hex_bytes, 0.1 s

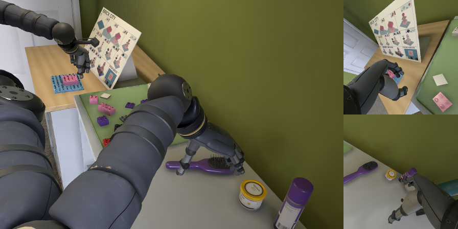R 114 441 465, 0 100 0, 96 0 28, 96, tips 15 -12 123, 21 106 124, 4 106 125, -13 107 122, -28 104 102. L -311 554 1082, 1 100 0, -8 0 -100, 34, tips 15 -24 124, 24 -73 125, 6 -74 125, -10 -40 65, -21 -39 59. Base. Camera 1492, 5 56 83, 100 -9 0

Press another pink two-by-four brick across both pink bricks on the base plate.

8008008008008008000008008008008008008008008008008008008008008008008D88C17E68087FF8C691D800800800800800800800800800800800800800800800800800800
